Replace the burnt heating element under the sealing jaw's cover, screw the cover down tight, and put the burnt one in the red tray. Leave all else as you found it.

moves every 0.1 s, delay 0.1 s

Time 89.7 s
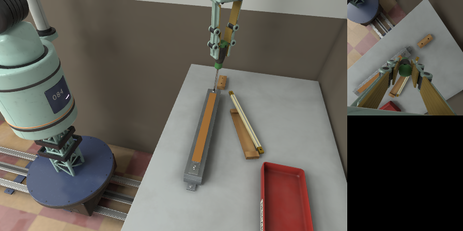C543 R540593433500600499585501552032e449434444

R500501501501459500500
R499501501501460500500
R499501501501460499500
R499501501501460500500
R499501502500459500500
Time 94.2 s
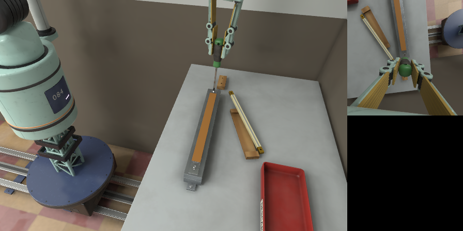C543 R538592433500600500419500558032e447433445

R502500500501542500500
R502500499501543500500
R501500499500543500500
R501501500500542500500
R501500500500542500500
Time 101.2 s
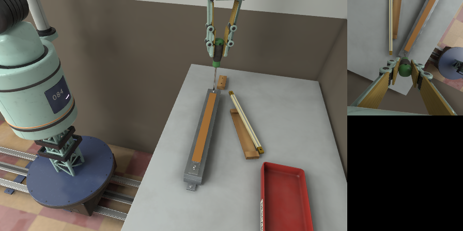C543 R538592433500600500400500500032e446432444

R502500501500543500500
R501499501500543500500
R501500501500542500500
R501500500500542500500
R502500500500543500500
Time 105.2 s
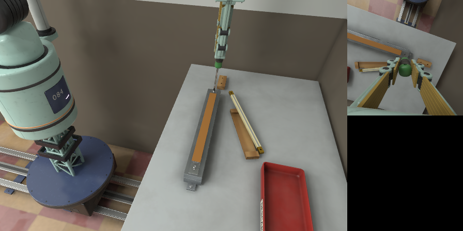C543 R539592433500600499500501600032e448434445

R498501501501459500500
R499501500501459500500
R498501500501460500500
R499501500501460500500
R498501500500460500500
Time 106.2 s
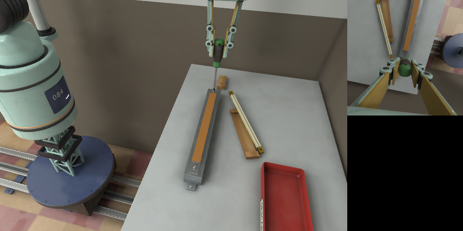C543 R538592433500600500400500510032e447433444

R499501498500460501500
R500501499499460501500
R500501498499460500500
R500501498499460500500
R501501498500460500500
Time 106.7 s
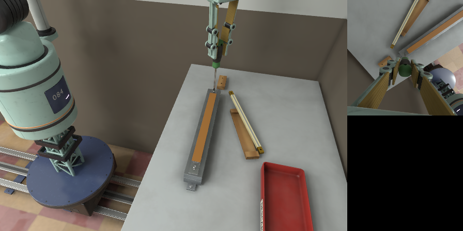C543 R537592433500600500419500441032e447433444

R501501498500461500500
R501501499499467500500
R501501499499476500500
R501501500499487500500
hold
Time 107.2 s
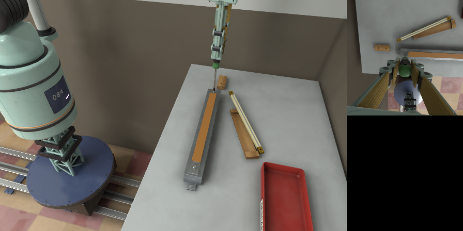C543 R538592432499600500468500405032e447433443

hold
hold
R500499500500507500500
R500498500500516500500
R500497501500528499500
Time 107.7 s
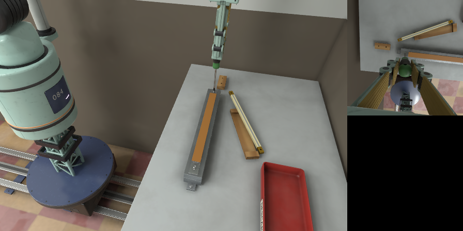C543 R538592432500600500470500405032e447433443

R500498501499537500500
R499499502500542500500
R500500502500542500500
R500499501500542500500
R501499501500543500500
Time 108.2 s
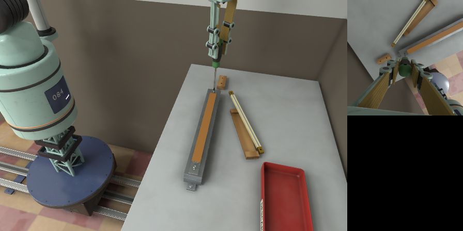C543 R537592432500600500419500442032e447433444

R500500501500543500500
R500500502500542500500
R501500502500542500500
R501500501500543500500
R502500501500543500500
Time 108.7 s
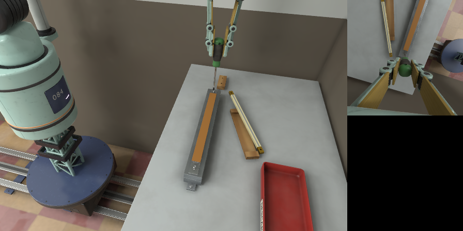C543 R538592433500600500401500515032e447433444

R501500501500542500500
R502500500500542500500
R502500500500543500500
R502500500500543500500
R501500500500542500500
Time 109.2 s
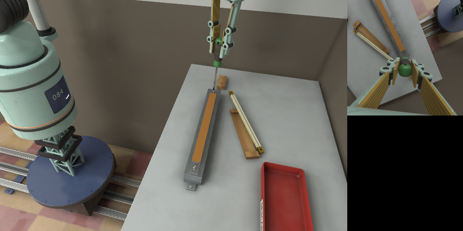C543 R539592434500600500440500580032e447433445

R501500500500542500500
R501500500500543499500
R501500499500543500500
R501500499500542500500
R501500498501542500500
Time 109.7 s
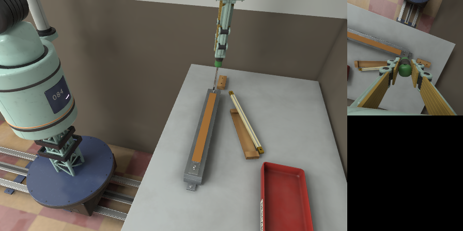C543 R539592433500600500513500599032e448433445

R501500498500543499500
R501500498500543499500
R500500499500542500500
R500500499500542500500
R500500498500543500500
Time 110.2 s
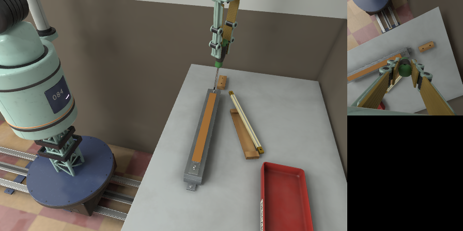C543 R540592433500600500578500562032e448433444

R500500498500543500500
R499500498500543500500
R499500499500542500500
R499500499500541499500
R499500499500534500500
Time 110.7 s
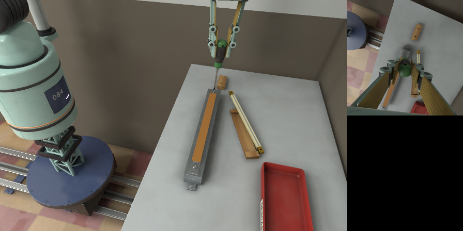C543 R539592432500600500599500489032e448434444

R500500500500524500500
R500502500500508500500
R500504501500494499500
R501503501500478499500
R501501501500466499500
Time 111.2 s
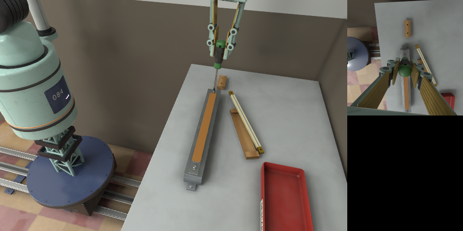C543 R539592431500600500591500460032e448434443

R502501501500460500500
R501501501501460500500
R501501501500460500500
R500501502500460499500
R500501502500460499500
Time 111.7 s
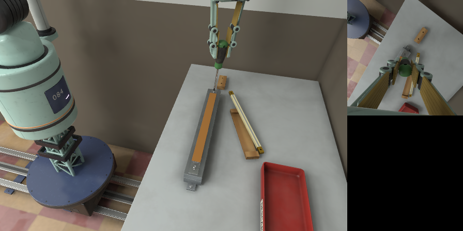C543 R540592432500600500597501525032e448434444

R501501501501460500500
R501501501501460500500
R500501501501460500500
R499501502500460499500
R499501502500460499500
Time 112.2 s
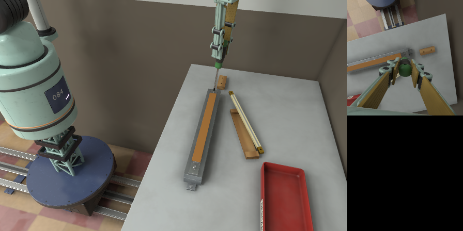C543 R540592433500600500549501587032e448434444

R499501501501460500500
R499501501501460500500
R499501501501460500500
R499501502500460500500
R499501501501460500500
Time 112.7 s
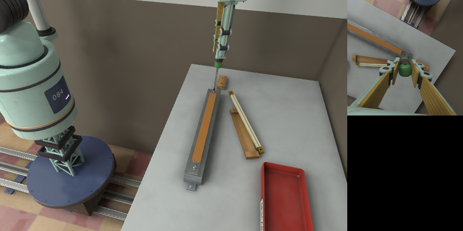C543 R539592433500600499486501599032e448433445

R499501500501460500500
R498501500501460500500
R498501500501460500500
R498501500500460500500
R499501499501460501500
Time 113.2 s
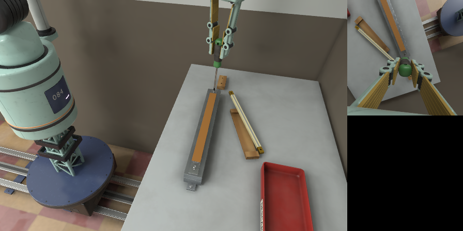C543 R538592434501600499423501564032e447433445

R499501499500460501500
R499501499500460501500
R498501499500460500500
R499501499500460500500
R499501498500460501500
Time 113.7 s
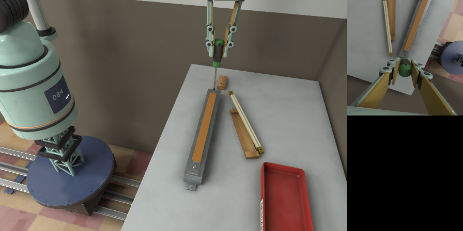C543 R538592433501600500400501497032e447433444

R500501498500460501500
R500501498500460500500
R500501498499461500500
R500501499499468500500
R500501499499477500500
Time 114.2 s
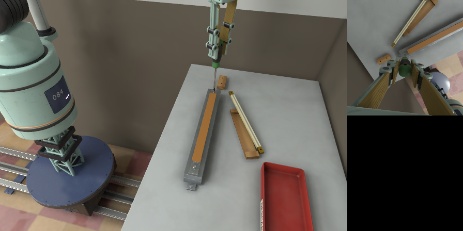C543 R537592432500600501427500431032e447433444

R500501499500488500500
hold
hold
R501501500499500500500
hold
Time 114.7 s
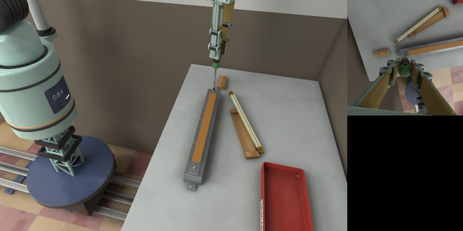C543 R537592432500600501444500417032e447433443

hold
R500501500500498500500
R500501500500496499500
R500500500500492500500
R501498499500489500500
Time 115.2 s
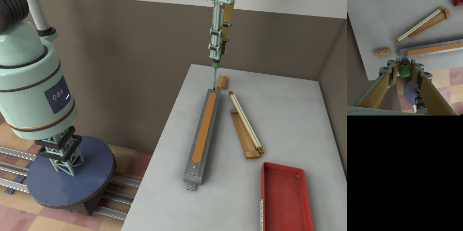C543 R537592432500600500449500414032e447433444

R501493499500490500500
R499487497500496498500
R495485487502508495500
R491487474505521491500
R486492460509536488500
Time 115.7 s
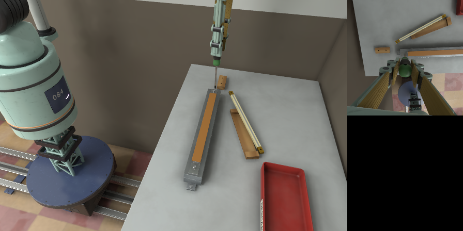C543 R537588430503600500455502411032e443430443

R484496453512546485500
R484499452514552486500
R486501454515554489500
R491502457516554492500
R494502459518553494500
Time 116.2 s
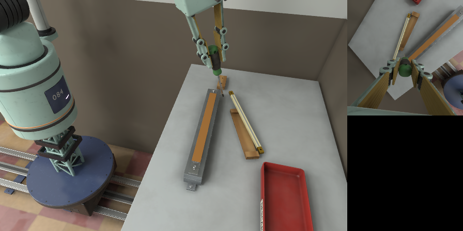C543 R530586408531595510409532474032e426423429

R495501460520553495500
R496501461521552496500
R498501461522551496500
R498502462523551495500
R497502463524551495500
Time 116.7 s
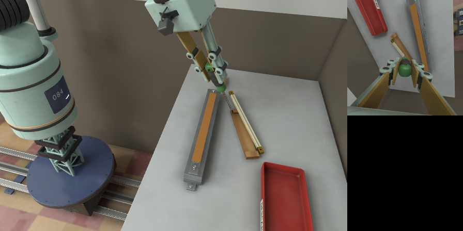C543 R528587387547588507434530569032e422423418

R497502464525551494500
R498501465525550494500
R497502466526550493500
R496502468527549493500
R495503468528548492500
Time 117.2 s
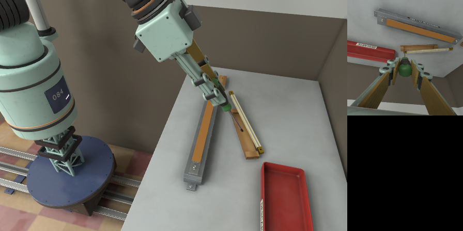C543 R527589366559581497528483595032e420425408

R494504469529547490500
R492505470529547489500
R490506473530546487500
R487508475531545485500
R484513476531543482500
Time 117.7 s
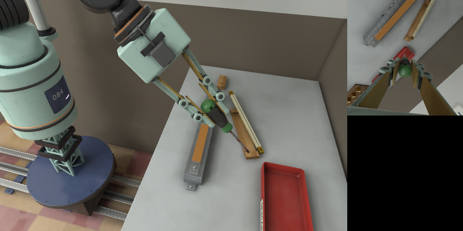C543 R523591351567573487574437523032e420428400

R481516476531542479500
R477521475531540476500
R474524475530537474500
R474526477527531474500
R475526479525526475500
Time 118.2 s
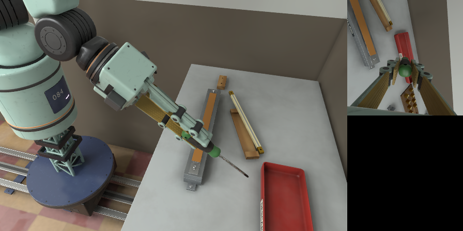C543 R513600340577558473537425445032e425437385

R477526482522522476500
R479525484519518477500
R480524485517515477500
R481523486517513477500
R483524488516511478500
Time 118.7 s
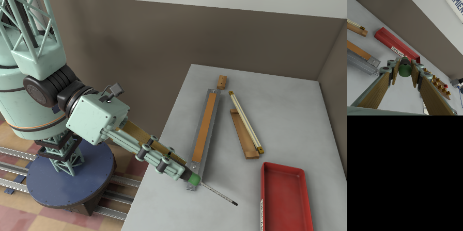C543 R499614329584535459478454414032e435469353

R484524489514509479500
R485525489513508479500
R487527490512507480500
R489531492510505481500
R492533494508504484500
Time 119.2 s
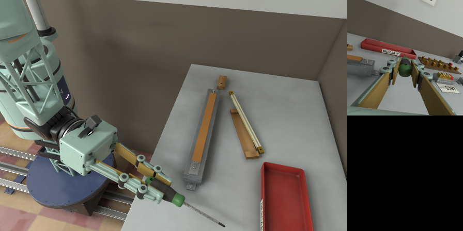C543 R491627323586517453454489412032e439504331

R495533496504502490500
R499530500501501496500
R500524501
R501515501
R500508500
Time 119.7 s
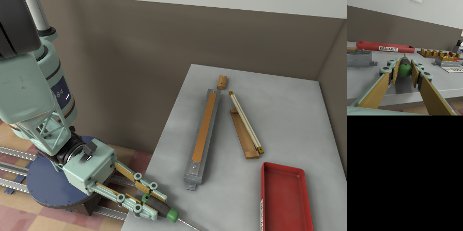C543 R489641322587508451451500413032e442526324

R500504500
R500501500
hold
hold
hold
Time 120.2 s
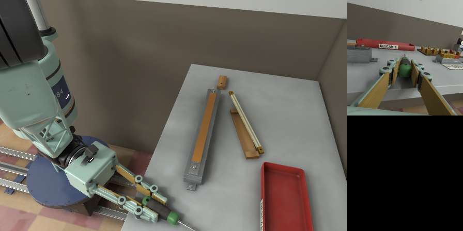C543 R489643322587509451450500413032e442527324

R500500500500500500515
hold
hold
hold
hold
hold
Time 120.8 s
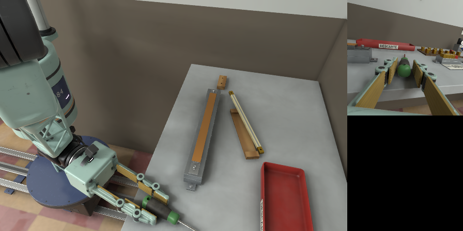C543 R489643322586509451450500413047e442526324

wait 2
R500494500
R501487501
R502477502503500503500
R503472503506500505500
R505473504508500508500
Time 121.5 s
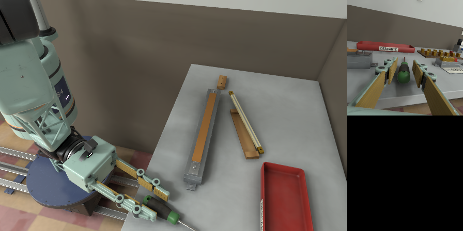C543 R490636322586512451450501413047e442520326

R506483504511500510500
R507487506512499511500
R507487507513499512500
R508488507513500513500
R508487508513500513500
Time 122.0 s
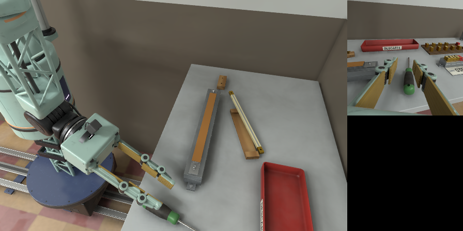C543 R493628325583535456450509414047e438486341

R508488508514499514500
R508487508514499515500
R509488509512497517500
R509489509510495519500
R509490510507492520500
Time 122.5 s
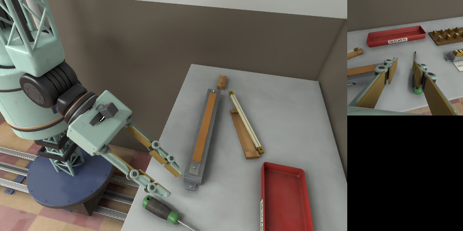C543 R498622329573561468450516415047e430455363

R508491509502487520500
R508493508499483519500
R507495506497481516500
R506496506495480513500
R506498506493479511500
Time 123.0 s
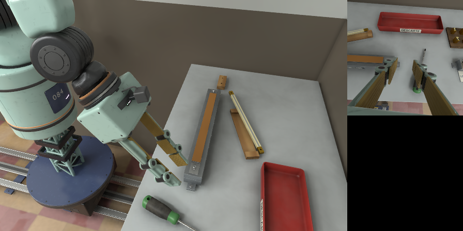C543 R502618333556581485471502404047e424440379

R507498507493479509500
R507499507493478508500
R507499507493477507500
R508500508493476506500
R508501509493476506500
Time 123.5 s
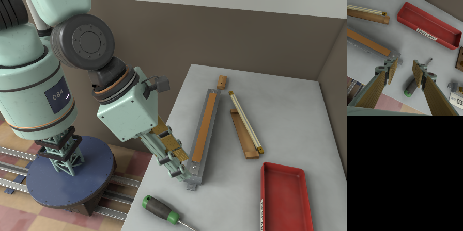C543 R506617337548588494511487401047e425439383

R509502508492475507500
R508503508492475508500
R508503507492476508500
R507503507492476508500
R507504507492476509500
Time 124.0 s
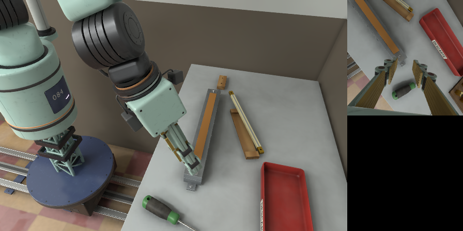C543 R510618341538593500554478418047e430441385

R508504506492476509500
R508504507493476510500
R507505507495477512500
R506505506496478514500
R506508505496479515500
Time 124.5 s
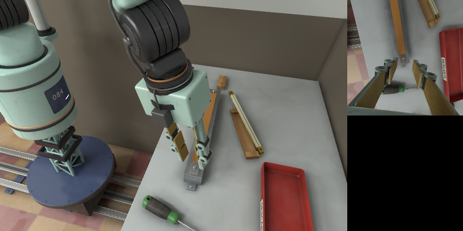C543 R514620344520598502586483452047e438444388

R505511505497481515500
R504514504498487512500
R502513502499493507500
R500508501
R500503500499500500500
